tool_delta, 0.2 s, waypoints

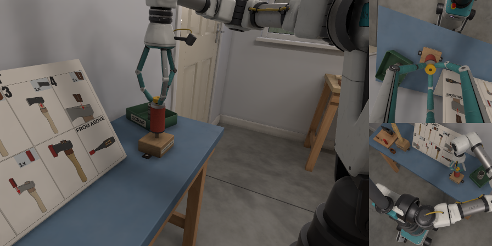R -59 223 624, 0 100 0, -61 0 -79, 26, tips 0 -19 199, 17 10 199, -17 9 200. Camera 392, 3 43 90, 100 -8 0

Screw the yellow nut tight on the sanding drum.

R500500500500500464502t500499500i501500500m499500500
